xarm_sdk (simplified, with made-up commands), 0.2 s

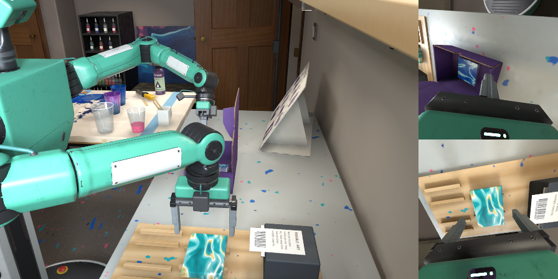R 649 -269 101, 0 1 -100, 100 2 0, 110. L 570 258 87, 1 -47 -88, -2 88 -47, 0. Base. Camera 749 -879 598, -12 90 -41, 99 13 -2
right.set_servo_cartesian([649.2, -269.0, 101.2, 179.8, -0.3, 91.4])
right.set_gripper_position(850)
left.set_servo_cartesian([569.7, 257.9, 86.6, -152.0, -0.2, -179.0])
left.set_gripper_position(0)
base.move(0.0, 0.0, 0.0)

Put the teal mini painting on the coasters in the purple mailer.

right.set_servo_cartesian([651.1, -271.7, 100.4, 179.8, -0.2, 90.9])
left.set_servo_cartesian([569.8, 257.5, 80.9, -152.3, -0.3, -179.0])
left.set_gripper_position(2)
base.move(0.0, 0.1, 0.0)
